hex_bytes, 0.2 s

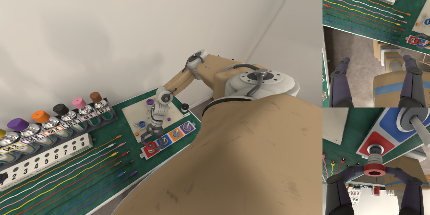R -58 607 206, -23 80 -55, 92 -1 -40, 39, tips 0 -31 132, 0 24 131. L -330 216 -36, 0 100 0, 65 0 76, 126, tips 0 75 146, 0 -74 147. Base. Head -49 51. Camera 664, 0 77 63, 100 0 0

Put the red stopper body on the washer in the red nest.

85180386B800800800CFD800800800800800800800800800800800800000800800800800800800800800800800800
